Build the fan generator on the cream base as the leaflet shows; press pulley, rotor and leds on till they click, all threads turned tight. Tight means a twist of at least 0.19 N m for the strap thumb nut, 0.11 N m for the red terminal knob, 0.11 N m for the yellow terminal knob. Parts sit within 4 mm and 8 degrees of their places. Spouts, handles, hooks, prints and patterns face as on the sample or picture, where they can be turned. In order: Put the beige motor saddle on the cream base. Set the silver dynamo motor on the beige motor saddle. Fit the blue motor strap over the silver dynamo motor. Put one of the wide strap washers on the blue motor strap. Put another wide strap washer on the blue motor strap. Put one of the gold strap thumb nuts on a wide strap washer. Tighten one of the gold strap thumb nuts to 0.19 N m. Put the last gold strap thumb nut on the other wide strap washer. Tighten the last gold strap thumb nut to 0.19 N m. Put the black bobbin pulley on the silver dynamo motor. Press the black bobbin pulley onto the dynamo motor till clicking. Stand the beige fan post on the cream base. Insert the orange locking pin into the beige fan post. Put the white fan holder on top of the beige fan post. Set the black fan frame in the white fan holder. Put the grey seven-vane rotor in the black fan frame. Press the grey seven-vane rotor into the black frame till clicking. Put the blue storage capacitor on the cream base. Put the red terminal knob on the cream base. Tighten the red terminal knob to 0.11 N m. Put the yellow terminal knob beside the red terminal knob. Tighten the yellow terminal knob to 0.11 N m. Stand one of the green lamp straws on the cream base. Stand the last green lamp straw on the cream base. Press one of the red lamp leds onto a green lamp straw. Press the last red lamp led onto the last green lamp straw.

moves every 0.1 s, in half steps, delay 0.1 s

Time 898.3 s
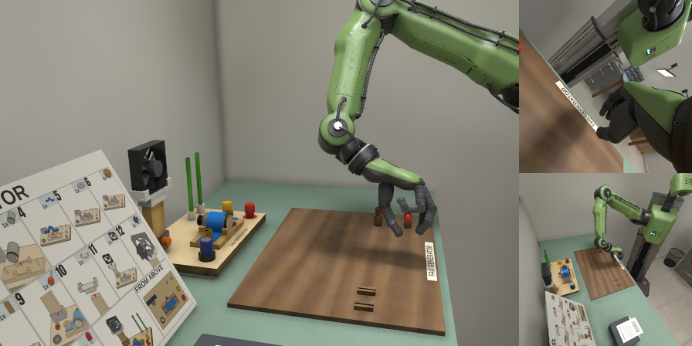C515 R565588453510591461598484488022t515528624i524565625m507565625r490540566e559487504

hold
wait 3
Ri500501500
Rt500496502i500506502m499497498
Rt500484503i498520503m498485486
Rt500470501i497532501m499479468
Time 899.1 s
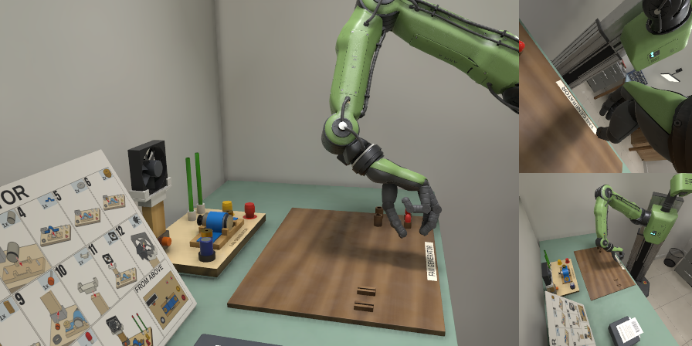C515 R566588453510591461598485489025t515526625i524569626m506563624r490540566e559487503

Rt501466498i494532497m501483456
Rt501475496i494521495m501493468
Ri494509497m501500482
Rt500495499m500501493
hold
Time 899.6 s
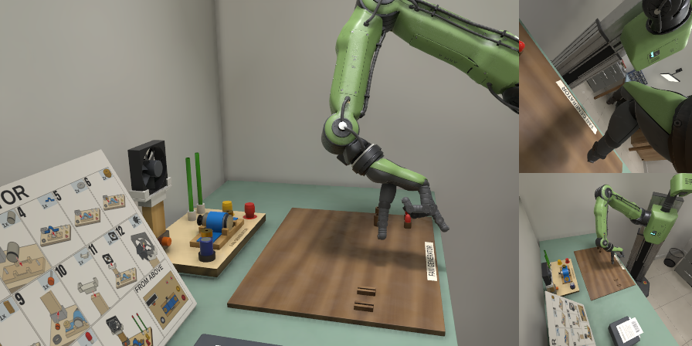C515 R566588453510591461598485488069t516489623i516603625m506544577r490540566e559487503

hold
B500500495
B500500484
B500500468
B500500454
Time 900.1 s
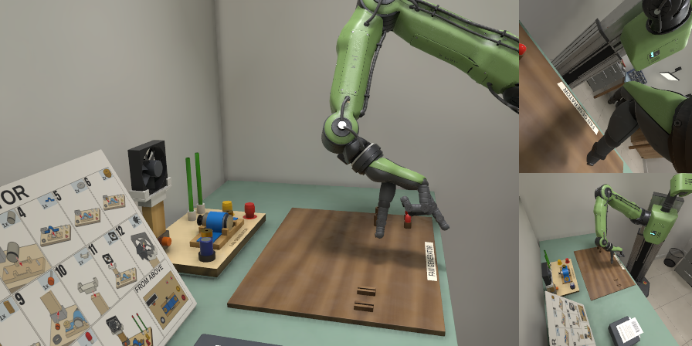C515 R566588458507591460597485483071t515488623i515605624m506544574r490540566e561487507

B500500442
B500500432
B500500426
B500500424
B501500426
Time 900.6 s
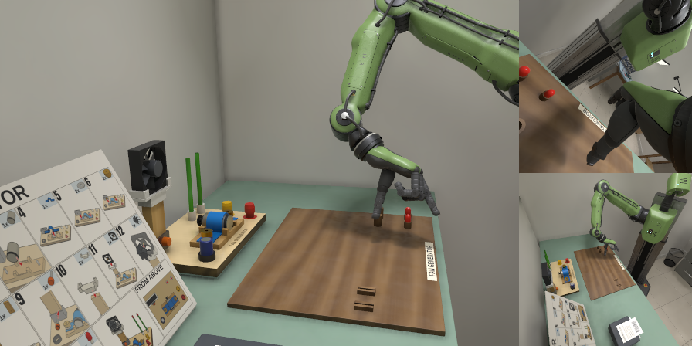C515 R571588481498591459591485461071t515488623i515605624m506544574r490540566e579487531

R500500500 B501500431
B501500438
B501500450
B501500464
B501500479
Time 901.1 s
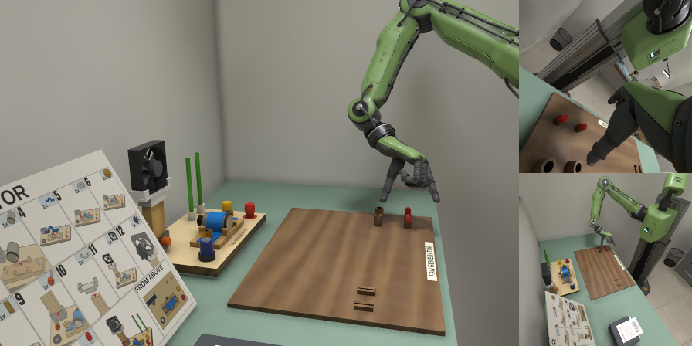C515 R579588500490591460581485444071t515488623i515605624m506544574r490540566e597487547

hold
hold
hold
hold
hold
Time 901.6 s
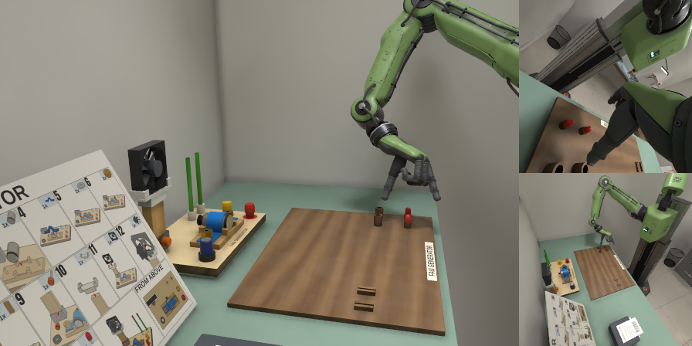C515 R579588501489591461581485443071t515488623i515605624m506544574r490540566e598487548

Rt499512501i500493501
R502500498t499516501i500488501
Rt500514501i500488501
Rt500512500i500492499
Rt500513500i500491499
